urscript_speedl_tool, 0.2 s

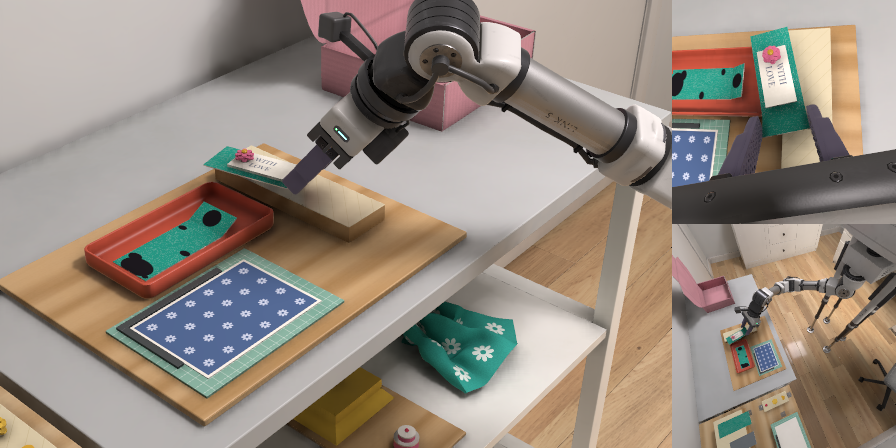R -25 545 953, -55 78 30, 47 -1 88, 47. Camera 617, 0 54 84, 100 0 0

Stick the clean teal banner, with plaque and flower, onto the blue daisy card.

speedl(in_tool([-0.014, -0.105, -0.003, 0.66, 0.01, -0.78]), a=5)
rq_move(147)
